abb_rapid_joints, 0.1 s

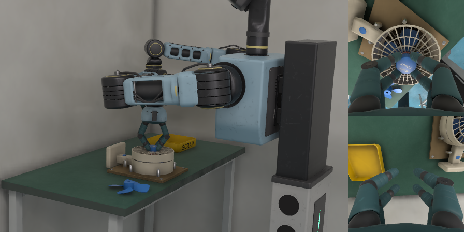R joints 94 43 -86 84 92 -97 -49, 539 -229 176, 0 0 -100, 0 100 0, 26, tips 19 -21 131, 19 21 131, -19 21 131, -19 -21 131. L joints 82 9 -88 91 83 -91 116, 416 -46 91, 0 0 -100, -82 -57 0, 13, tips 19 14 129, 19 -15 130, -19 -16 130, -19 17 130. Torso joints 657. Base. Camera -572 1534 532, 49 -85 -18, -86 -51 4
T_ROB_R: MoveAbsJ [94.0,43.3,-86.4,83.8,92.1,-96.6,-49.3], vmax, fine, tool0;
T_ROB_R: g_MoveTo 26.0;
T_ROB_R: Set_thumb [18.6,-21.0,131.3];
T_ROB_R: Set_index [18.6,21.1,131.1];
T_ROB_R: Set_middle [-18.6,21.1,131.1];
T_ROB_R: Set_ring [-18.6,-21.2,131.2];
T_ROB_L: MoveAbsJ [82.4,8.9,-87.7,91.1,82.6,-91.4,116.5], vmax, fine, tool0;
T_ROB_L: g_MoveTo 13.0;
T_ROB_L: Set_thumb [19.2,14.5,129.0];
T_ROB_L: Set_index [18.6,-14.7,129.6];
T_ROB_L: Set_middle [-18.6,-16.0,129.9];
T_ROB_L: Set_ring [-18.6,16.7,129.9];
Set_torso [657.1];
Set_base [0.0,0.0,0.0];

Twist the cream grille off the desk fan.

T_ROB_R: g_MoveTo 26.1;
T_ROB_R: Set_thumb [18.6,-21.0,131.7];
T_ROB_R: Set_index [18.6,20.6,131.4];
T_ROB_R: Set_middle [-18.6,20.6,131.4];
T_ROB_R: Set_ring [-18.6,-20.6,131.4];
T_ROB_L: MoveAbsJ [82.4,9.3,-86.4,91.6,82.6,-92.2,125.6], vmax, fine, tool0;
T_ROB_L: g_MoveTo 0.6;
T_ROB_L: Set_thumb [18.2,-0.4,122.9];
T_ROB_L: Set_index [18.6,11.7,115.0];
T_ROB_L: Set_middle [-18.6,11.5,115.1];
T_ROB_L: Set_ring [-18.6,-11.3,115.1];
